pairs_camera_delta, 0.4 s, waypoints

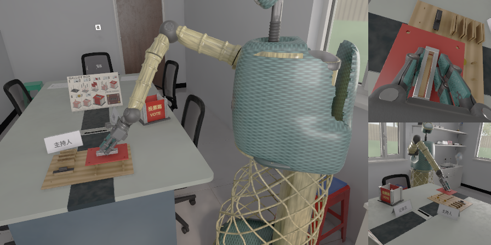R -410 135 1337, -63 76 15, -25 -38 89, 29. Base. Camera 780, -3 -91 -41

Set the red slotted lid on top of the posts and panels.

position x=+5 y=-103 z=-10 rotation rx=+0.6 ry=+7.6 rz=+3.2 grip=-28 | base forward=+0 left=+0 turn_left=+0.0
